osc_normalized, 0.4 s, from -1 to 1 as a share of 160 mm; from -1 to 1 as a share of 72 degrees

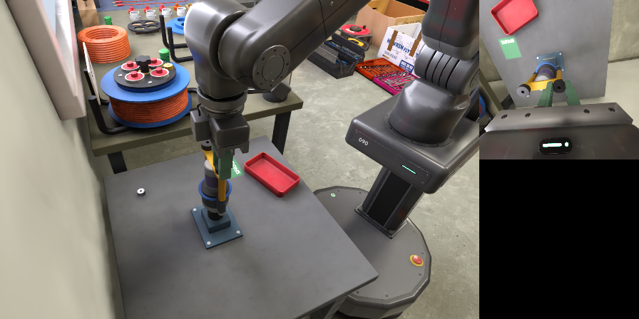R 607 -112 909, 0 0 -100, 31 95 0, 23. Base. Camera 818 179 1265, -47 -55 -69, -78 62 4

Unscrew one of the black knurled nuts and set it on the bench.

[0.000, -0.006, 0.000, 0.000, 0.000, 0.007, 0.34, 0.000, 0.000, 0.000]
